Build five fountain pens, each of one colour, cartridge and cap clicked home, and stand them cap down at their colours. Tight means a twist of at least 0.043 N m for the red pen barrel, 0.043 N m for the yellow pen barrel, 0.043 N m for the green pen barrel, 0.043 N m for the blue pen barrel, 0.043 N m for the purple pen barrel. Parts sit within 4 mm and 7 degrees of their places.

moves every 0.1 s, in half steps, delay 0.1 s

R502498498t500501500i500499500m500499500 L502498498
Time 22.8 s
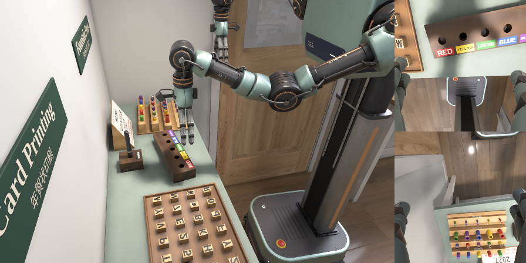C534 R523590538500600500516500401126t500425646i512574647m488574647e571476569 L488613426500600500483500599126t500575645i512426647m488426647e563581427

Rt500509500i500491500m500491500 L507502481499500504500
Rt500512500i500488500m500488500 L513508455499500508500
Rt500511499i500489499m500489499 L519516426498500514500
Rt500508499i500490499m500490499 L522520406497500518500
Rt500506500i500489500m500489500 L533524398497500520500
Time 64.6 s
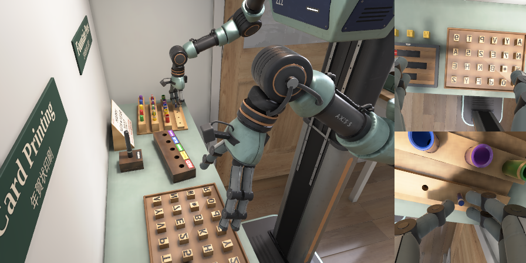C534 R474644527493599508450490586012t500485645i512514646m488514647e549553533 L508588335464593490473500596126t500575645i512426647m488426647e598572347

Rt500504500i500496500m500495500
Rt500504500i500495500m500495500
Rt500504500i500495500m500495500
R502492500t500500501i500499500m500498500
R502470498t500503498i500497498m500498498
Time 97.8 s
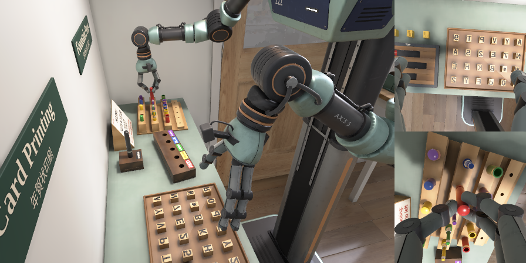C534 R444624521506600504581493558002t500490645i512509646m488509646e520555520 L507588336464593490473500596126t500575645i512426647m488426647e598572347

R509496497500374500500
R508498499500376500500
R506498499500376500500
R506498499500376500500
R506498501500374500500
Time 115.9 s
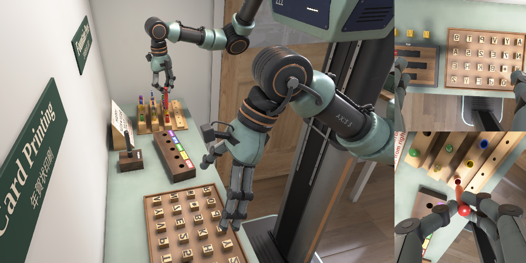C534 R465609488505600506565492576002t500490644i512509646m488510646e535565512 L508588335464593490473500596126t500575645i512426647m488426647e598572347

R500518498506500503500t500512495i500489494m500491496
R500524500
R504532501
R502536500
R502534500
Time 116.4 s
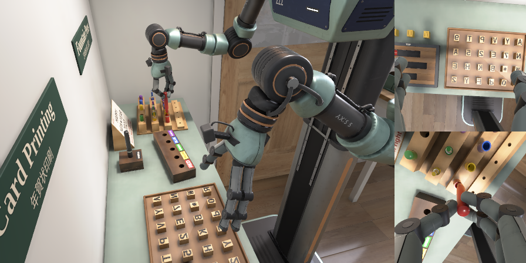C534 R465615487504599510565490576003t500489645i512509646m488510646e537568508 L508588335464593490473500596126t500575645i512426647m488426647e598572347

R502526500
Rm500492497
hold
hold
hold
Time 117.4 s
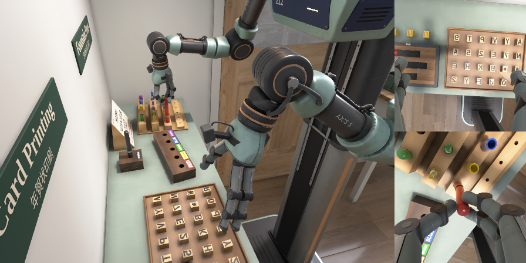C534 R465621487504599510565490576006t500487645i512511646m488511646e538569506 L508588335464593490473500596126t500575645i512426647m488426647e598572347

R506536503489500504500t500494500i500506500m500507500
R505546505489500504500i500508501m500508501
R504550503491500505500t500496501i500505501m500505501
R502550502
R502550500498500502500
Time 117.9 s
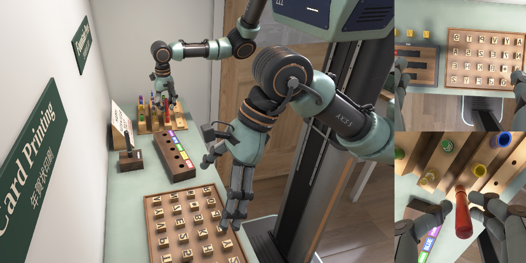C534 R465631488501600502565498576020t500481645i512518646m488519646e541568508 L508588335464593490473500596126t500575645i512426647m488426647e598572347

R502542498
R502532498
R502516498
hold
hold
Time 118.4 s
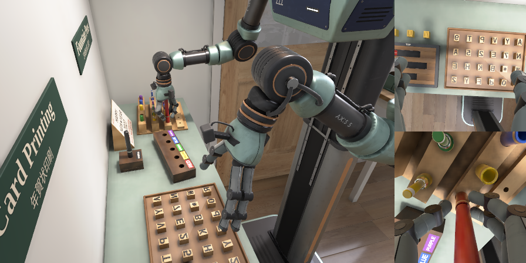C534 R465640488501600502565498576021t500480645i512518646m488519647e542569505 L508588335464593490473500596126t500575645i512426647m488426647e598572347

R502498502t500504500i500497500m500496500
R502498502498500500500t500505500i500496500m500495500
Rt500505500i500496500m500495500
R502500500t500504500i500496500m500495500
Rt500501500i500499500m500499500
Rt500506497i500496498m500495498
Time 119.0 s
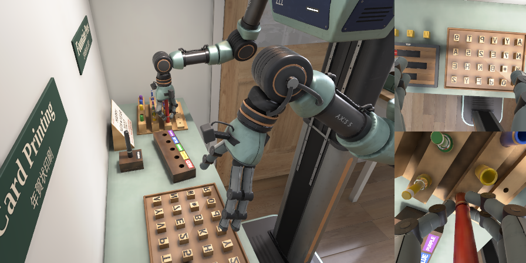C534 R465640488501600501565499576011t500486646i512514646m488514647e542569506 L508588335464593490473500596126t500575645i512426647m488426647e598572347

R500502500t500512495i500492497m500491497
Rt500514493i500490496m500489495
R502502500
R502504500t500513495m500489496
R504512501t500512495i500491497
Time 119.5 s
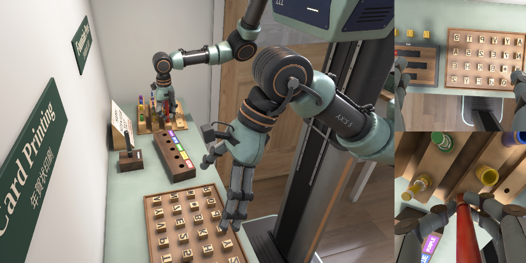C534 R465640488501600501565499576006t500489644i512512645m488512646e541569505 L508588335464593490473500596126t500575645i512426647m488426647e598572347

R506520503500500498500
R507528505501502496500
R509534507
R513540508499502496500
R515548510
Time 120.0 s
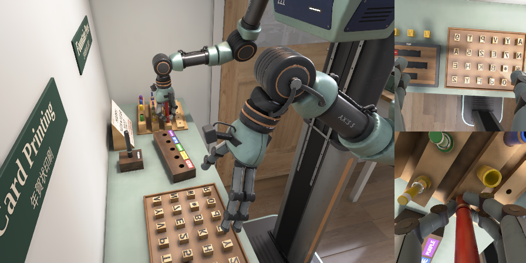C534 R465642488501600501565498576006t500489644i512512645m488511645e540569504 L508588335464593490473500596126t500575645i512426647m488426647e598572347

R515550510499500494500
hold
hold
R509530507501500496500
R507514505500500498500
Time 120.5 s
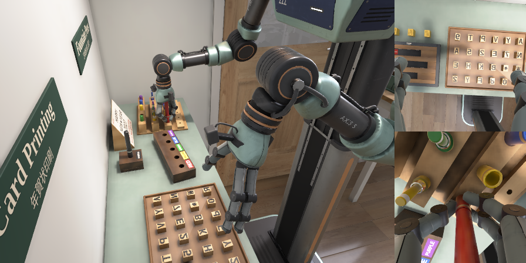C534 R465642488501600501565498576005t500488644i512512645m488511645e540569504 L509589335464593491473499596126t500575645i512426647m488426647e598572347

R504504503500500500500
R502494500
R504474501
R504454501500498502500
R504450501500492502500
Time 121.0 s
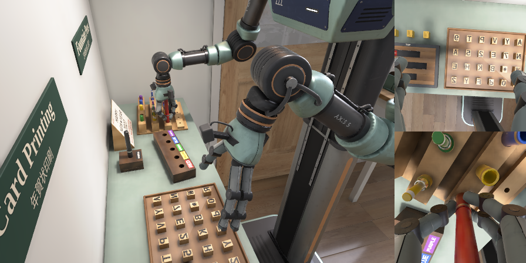C534 R465639488501600501565498576006t500488645i512512646m488511646e541570505 L507588335464593490473500596126t500575645i512426647m488426647e598572347

R503456496500484500500
R503460480500462500500
R504462458500438500500
R508474432500418500500
R511490413500408500500
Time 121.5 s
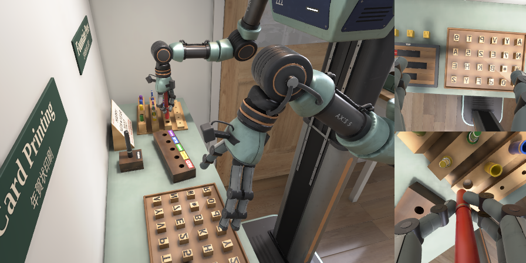C534 R466628482500600501536499593006t500488645i512512646m488511646e542569506 L508588335464593490473500596126t500575645i512426647m488426647e598572347

R515500401500400500500
R513500399500396500500
R513500399500394500500
R512502405500398500500
R512502419500414500500
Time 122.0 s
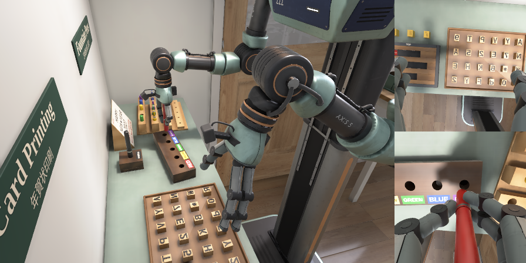C534 R469628457500600501450499587006t500488645i512512646m488511646e545574481 L508588335464593490473500596126t500575645i512426647m488426647e598572347

R509500439500434500500
R505498468500464500500
R501500490
hold
hold
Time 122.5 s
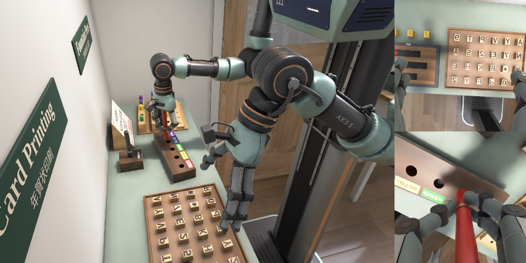C534 R470628446499600501420499561006t500488645i512512646m488511646e547574467 L508588335464593490473500596126t500575645i512426647m488426647e598572347

R502498502
hold
hold
hold
B499500504
B494500516
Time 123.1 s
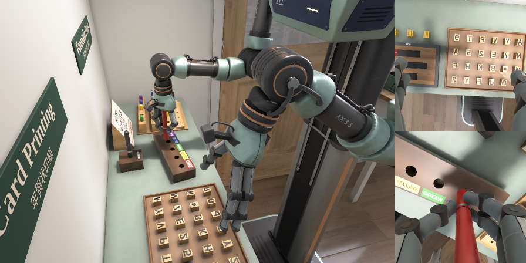C534 R470628446499600501421499561006t500488645i512512646m488511646e547574467 L508588335464593490473500596126t500575645i512426647m488426647e598572347

B487499534
B480498551
R510494501500498502500 B475497562
B472497569
B473497568
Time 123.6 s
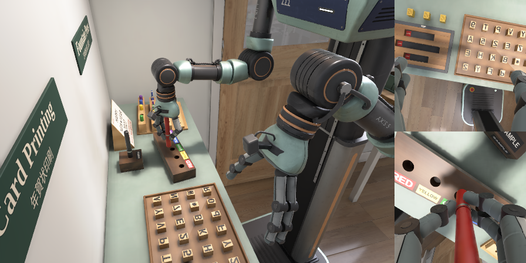C534 R475629433499600501413499549006t500488645i512512646m488511646e549574464 L527589328466593486460500592126t500575645i512426647m488426647e616572352

B475497565
B479498555
R494502501 B485498541
B492499523
hold
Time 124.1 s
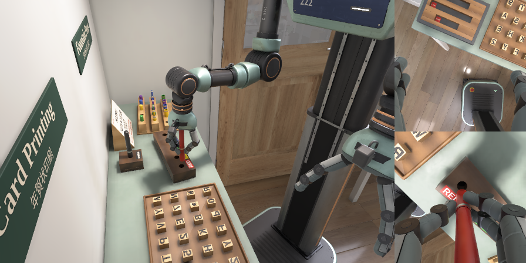C534 R487628415498600501405498530006t500488645i512512646m488511646e552574460 L560588323469593479442500582126t500575645i512426647m488426647e641572364

hold
hold
hold
hold
hold
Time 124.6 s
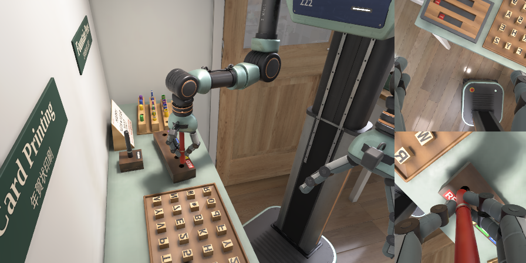C534 R487629414499600501404499528006t500488645i512512646m488511646e552574460 L561589323470593479441500581126t500575645i512426647m488426647e642572365

hold
hold
hold
R491510505
R485518508
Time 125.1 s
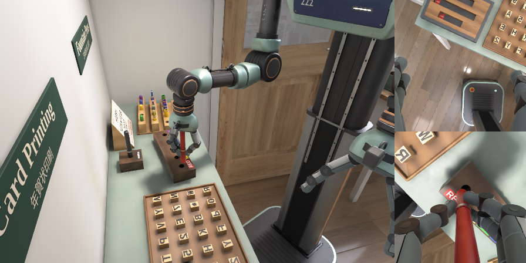C534 R487628414499600500404499528006t500488645i512512646m488511646e553574460 L562588323470593478441500581126t500575645i512426647m488426647e642572365

R489514506
hold
R502500502
hold
hold
hold
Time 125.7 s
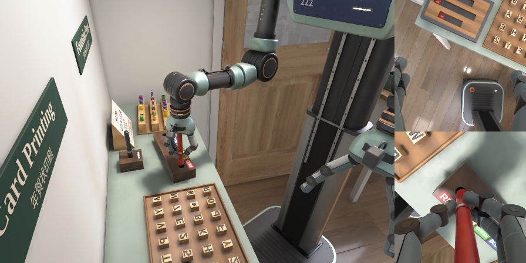C534 R485631415499600500404499528006t500488645i512512646m488511646e550574462 L562588323470593478441500581126t500575645i512426647m488426647e642572365

hold
L502498502
R500498502
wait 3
R504508503500502500500
R506518503
R506526503
R504526501
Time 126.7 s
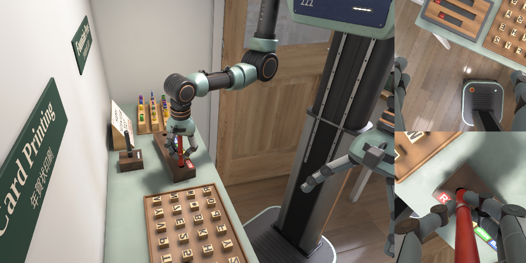C534 R485633415499600501404499529006t500488645i512512646m488511646e550574462 L562588323470593478441500581126t500575645i512426647m488426647e643572365

R502530502
R502530502
R502518502
hold
hold
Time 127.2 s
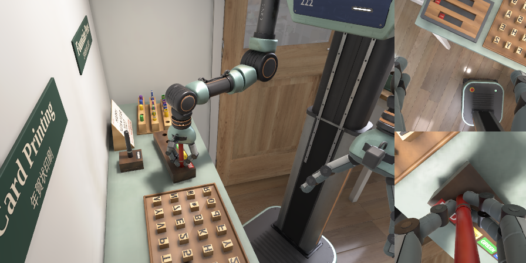C534 R486640415499600501404499529006t500488645i512512646m488511646e550574462 L562588323470593478441500581126t500575645i512426647m488426647e643572365

hold
Rt500506498i500495498m500495498
Rt500499500i500499500m500499500
Rt500499500i500502500m500502500
R502494502t500498500i500503500m500503500
R502468502t500497500i500504500m500504500
R502436500t500495500i500505500m500506500
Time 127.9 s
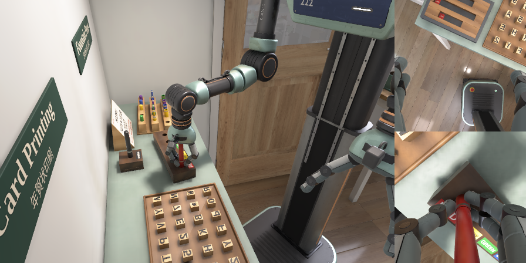C534 R486640415499600501404499529011t500486645i512514646m488513646e550574462 L562588323470593478441500581126t500575645i512426647m488426647e643572365

R500406500t500495500i500505500
R500390500i500503500
R500392502t500498500
R497410508500494500500
R482444528500474500500
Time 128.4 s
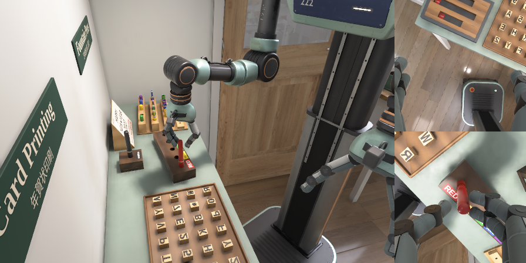C534 R486618415498600500404498529022t500480645i512519646m488519646e551574460 L562588323470593478441500581126t500575645i512426647m488426647e643572365

R464472551500448502500
R448496577502424502500
R438502594500408502500
R430502601500402502500
R428502603500398502500
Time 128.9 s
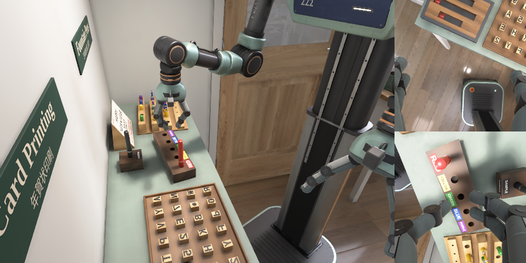C534 R476611429497600499402497479022t500480645i512519646m488519646e538573477 L562588323470593479441500581126t500575645i512426647m488426647e643572365

R428502601498396502500
R431502599498398502500
R433500595498402502500
R431500595498402502500
R434500591498404502500
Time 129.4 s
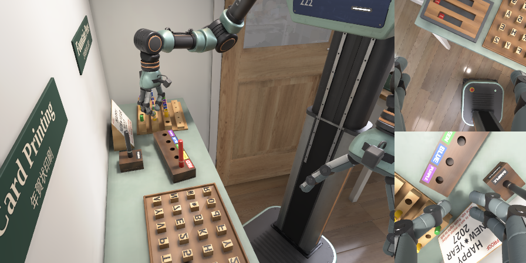C534 R457612454498600495456495411022t500480645i512519646m488519646e520559507 L562588323470593478441500581126t500575645i512426647m488426647e643572365

R434500587498406502500
R439500582498412500500
R442500576498416500500
R445502573498420500500
R452500564500428500500
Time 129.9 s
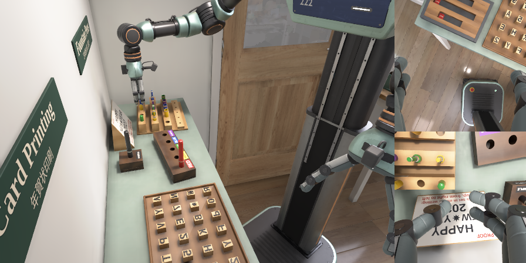C534 R440612477503600493534492406022t500480645i512519646m488519646e510547515 L562588323470593478441500581126t500575645i512426647m488426647e643572365

R464500551500440502500
R479498529500464502500
hold
R504496501
hold
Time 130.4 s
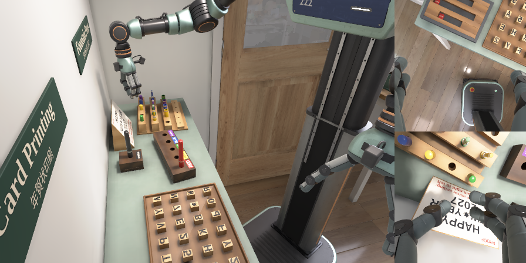C534 R431613488506600494569491428022t500480645i512519646m488519646e504544512 L562588323470593478441500581126t500575645i512426647m488426647e643572365

B499499500
B492492501
B481481504
B470471506
B465466507
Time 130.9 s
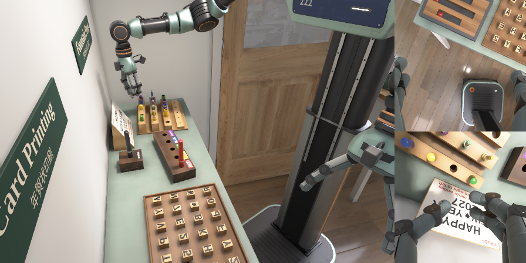C534 R432612489506600495569492428022t500480645i512519646m488519646e505544516 L563589325470593479441499581126t500575645i512426647m488426647e644572370

B467468506
R501500504 B476475504
B488488502
hold
hold
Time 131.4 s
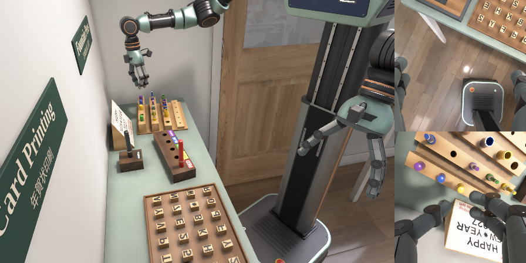C534 R435613511506600493570491430022t500480645i512519646m488519646e507544534 L568587349470593477439501580126t500575645i512426647m488426647e648572390

hold
hold
hold
hold
hold
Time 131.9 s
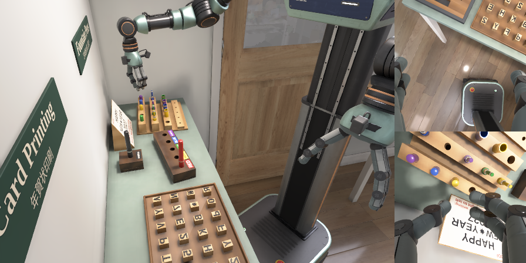C534 R434613506506600494571492430022t500480645i512519646m488519646e507544533 L568589345471593478439500580126t500575645i512426647m488426647e648572389

hold
hold
hold
R502518500
R502540500500498500500
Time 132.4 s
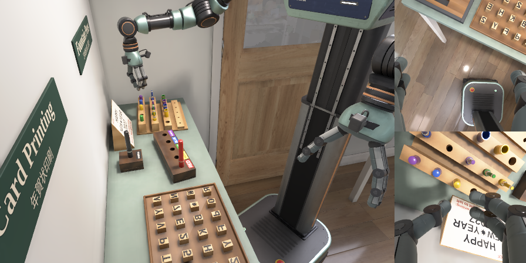C534 R434613506506600494571492430022t500480645i512519646m488519646e507544533 L568589345471593478439500580126t500575645i512426647m488426647e648572389

R502554498
R500556498
R502556498502500502500
R503552496
R502530498
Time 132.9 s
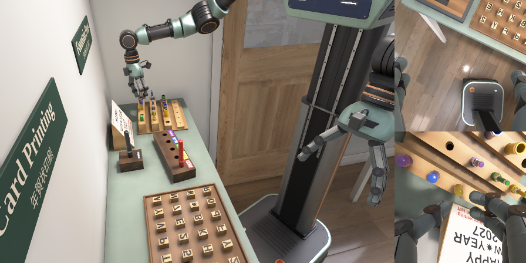C534 R434626507506600494571492430022t500480645i512519646m488519646e506549525 L568588346471593478439500580126t500575645i512426647m488426647e648572390

R502510500
hold
hold
hold
hold
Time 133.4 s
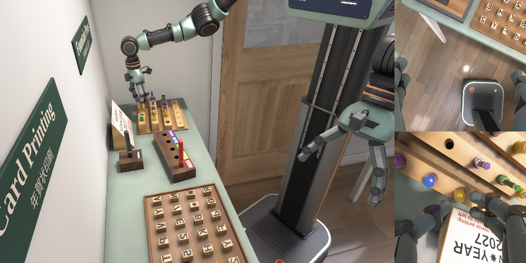C534 R434631506505600495571492430022t500480645i512519646m488519646e506550523 L568588346471593478439500580126t500575645i512426647m488426647e648572390

R504496499
hold
R504496501
hold
hold
R502514502
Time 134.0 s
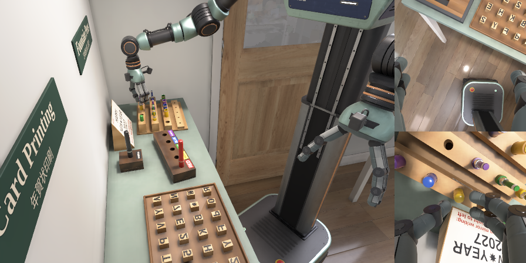C534 R434630506505600495571492430022t500480645i512519646m488519646e506550523 L568588346471593478439500580126t500575645i512426647m488426647e648572390

R501530506
R501536504
R502528502
R502516500500500500500
hold
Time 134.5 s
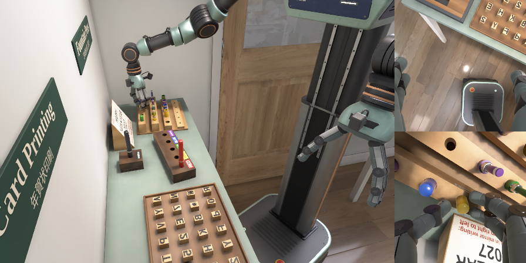C534 R434638507506600495571492430022t500480645i512519646m488519646e505551519 L568588345471593478439500580126t500575645i512426647m488426647e648572390

hold
R504498501
Rt500499500
Rt500503500i500497500m500497500
Rt500504500i500496500m500496500
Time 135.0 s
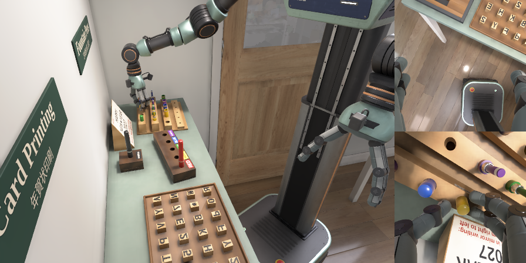C534 R434638507506600495571492430022t500480645i512519646m488519646e505551518 L568588346471593478439500580126t500575645i512426647m488426647e648572390

Rm500496500
Rt500504500i500496500m500496500
Rt500504500i500496500m500496500
Rt500504500i500496500m500496500
Rt500504500i500496500m500496500
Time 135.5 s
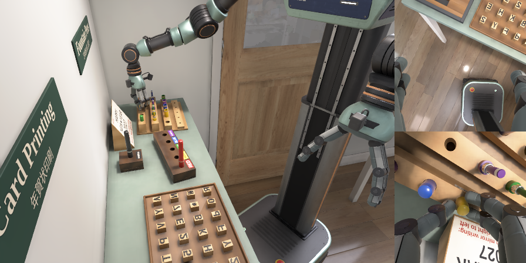C534 R434638507506600495571492430010t500486645i512513646m488513646e505551518 L568588346471593478439500580126t500575645i512426647m488426647e648572390

Rt500499500i500496500m500495500
R502494500t500501500i500500499m500499500
R502470500t500508497i500495498m500495498
R502444500t500516493i500490496m500490495
R504434501500498500500t500520490i500486494m500486493
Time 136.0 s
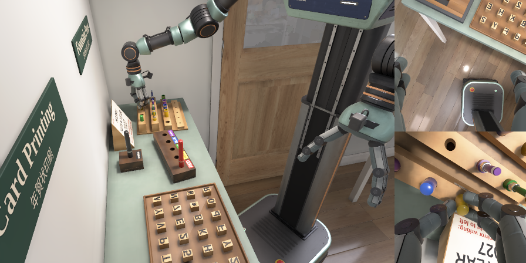C534 R434634507506600495571492430006t500488645i512511646m488511647e505551520 L568588345471593478439500580126t500575645i512426647m488426647e648572390

R504438501498492500500t500517491
R505436497498470500500t500517491i500486494m500486493
R508430489500442500500t500517492m500486494
R525438467500418500500
R544452446500408500500
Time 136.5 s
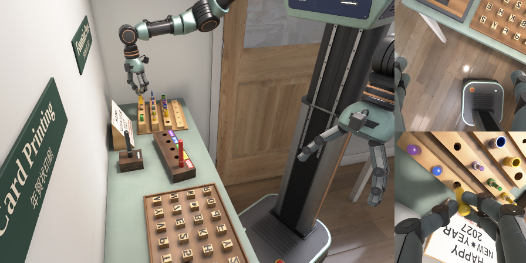C534 R435618506507600496588492453003t500490644i512510646m488510646e507547529 L568588346471593478439500580126t500575645i512426647m488426647e648572390

R563472429500408498500
R571490420500416498500
R564498425500430500500
R549500445500448500500
R529500470500470500500
